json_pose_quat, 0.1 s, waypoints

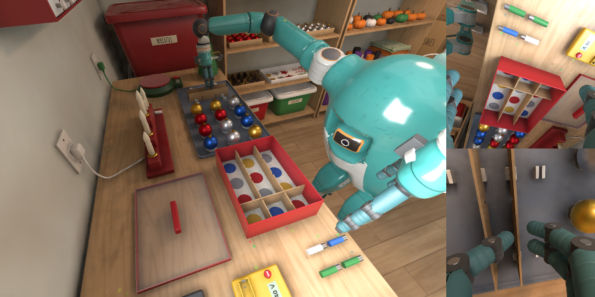R 458 -542 77, 0 17 -99, -1 99 17, 14, tips 0 -16 145, 12 15 147, -12 15 147. L 370 252 221, 9 -24 -97, 95 33 1, 126, tips 0 75 145, 12 -74 147, -12 -74 147. Base. Camera 655 364 534, -20 -70 -69, -95 30 -4
{"right": {"position": [0.458, -0.542, 0.077], "rotation": [0.002, -0.003, 0.996, 0.085], "gripper": 0.014, "thumb": [0.000, -0.016, 0.145], "index": [0.012, 0.015, 0.147], "middle": [-0.012, 0.015, 0.147]}, "left": {"position": [0.370, 0.252, 0.221], "rotation": [0.109, 0.576, 0.807, -0.074], "gripper": 0.126, "thumb": [0.000, 0.075, 0.145], "index": [0.012, -0.074, 0.147], "middle": [-0.012, -0.074, 0.147]}, "base": [0.000, 0.000, 0.000]}

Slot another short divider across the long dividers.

{"right": {"position": [0.459, -0.542, 0.077], "rotation": [0.002, -0.003, 0.996, 0.084], "index": [0.012, 0.014, 0.147]}, "left": {"position": [0.369, 0.251, 0.221]}, "base": [0.000, 0.001, 0.001]}
